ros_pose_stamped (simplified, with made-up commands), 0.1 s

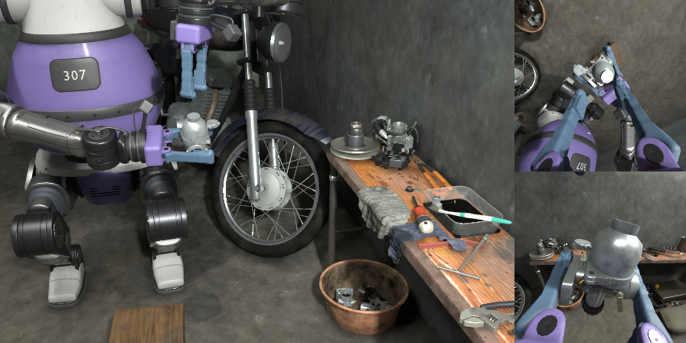R 506 283 210, 9 100 -1, 97 -9 -22, 84. L 507 267 330, 0 -10 -99, 90 -44 4, 44. Camera 1535 204 615, -89 16 -42, 19 98 -3
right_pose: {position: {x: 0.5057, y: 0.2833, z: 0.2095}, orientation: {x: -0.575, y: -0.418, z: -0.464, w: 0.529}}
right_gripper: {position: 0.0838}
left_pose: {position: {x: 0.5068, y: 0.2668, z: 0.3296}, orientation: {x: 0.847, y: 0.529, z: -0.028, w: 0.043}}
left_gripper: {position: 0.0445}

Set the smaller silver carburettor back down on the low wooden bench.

right_pose: {position: {x: 0.5057, y: 0.2833, z: 0.2107}, orientation: {x: -0.628, y: -0.344, z: -0.387, w: 0.581}}
right_gripper: {position: 0.0743}
left_pose: {position: {x: 0.5042, y: 0.2707, z: 0.3255}, orientation: {x: 0.820, y: 0.568, z: -0.033, w: 0.064}}
